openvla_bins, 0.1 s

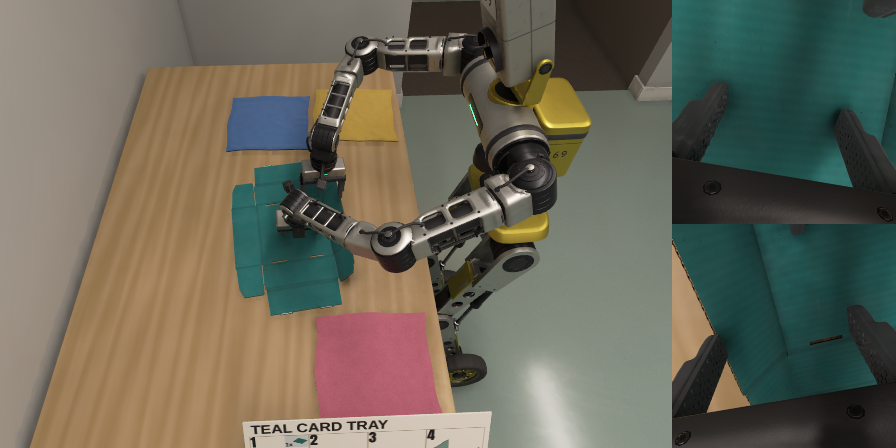R -39 -81 1389, -5 62 79, -98 11 -15, 90. L -101 19 1393, -3 31 95, 100 -6 5, 80. Base. Camera 1128, 0 -61 -79

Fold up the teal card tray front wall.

131 128 128 128 128 128 209 128 128 128 128 128 128 187 128 128 128
